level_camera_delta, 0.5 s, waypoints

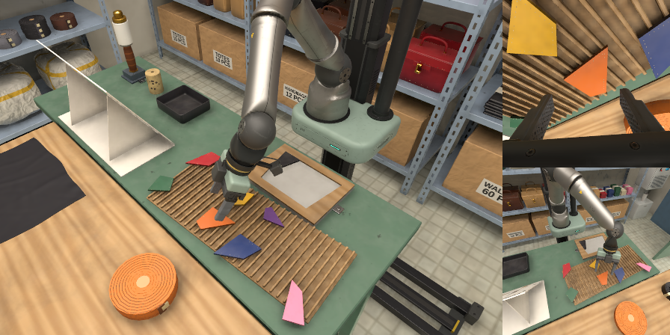R -91 649 545, -43 90 -9, 20 0 -98, 77. Base. Camera 1481, -1 70 71, 100 2 0

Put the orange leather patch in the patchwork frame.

R485541497 B500500500
